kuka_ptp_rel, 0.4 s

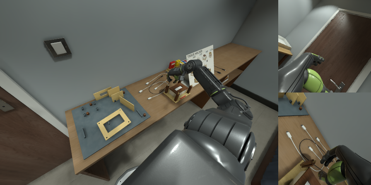R joints -20 61 39 88 69 -64 -35, 379 -638 147, 5 -25 -97, 99 15 2, 20, tips 15 29 124, 24 64 126, 6 64 125, -10 40 66, -22 39 60. L joints -48 11 74 143 108 -25 32, 254 436 388, 90 -44 0, -42 -85 -33, 96, tips 15 12 123, 21 -106 124, 4 -106 125, -13 -107 122, -28 -104 102. Torso joints 421. Base. Head -40 45. Camera 80 -54 632, 54 -45 -71, -64 -77 0

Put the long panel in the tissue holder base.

R: PTP_REL {A1 0.86, A2 -0.92, A3 -3.68, A4 6.24, A5 5.33, A6 0.37, A7 -9.65}
R: SET_ring({ring_x 0.0, ring_y 1.2, ring_z 0.1})
R: SET_little({little_x -0.2, little_y -1.1, little_z -0.1})
L: PTP_REL {A1 -0.01, A2 0.01, A3 -0.05, A4 0.00, A5 -0.05, A6 0.03, A7 0.01}
